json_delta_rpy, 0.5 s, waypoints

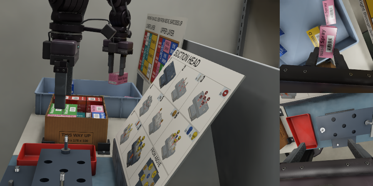R 408 -348 220, 0 0 -100, 0 -100 0, 110. L 535 308 172, 1 1 -100, 84 -54 0, 38. Base. Camera 491 -1118 409, 10 97 -22, 99 -8 9

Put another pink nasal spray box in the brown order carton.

{"right": {"position": {"x": 0.2, "y": -0.1, "z": -0.1}}, "left": {"position": {"x": -76.9, "y": -94.8, "z": -3.4}, "rotation": {"roll": 0.1, "pitch": 0.3, "yaw": -21.9}, "grip": 0.30}}
